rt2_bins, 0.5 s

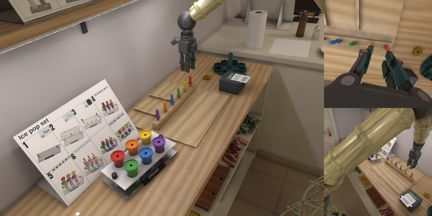R 762 -433 1041, 0 1 -100, -40 -92 -1, 35. Base. Camera 493 711 1616, 29 -76 -58, -95 -30 -8

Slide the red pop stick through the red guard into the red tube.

0 127 100 114 127 129 128 176 128 128 128
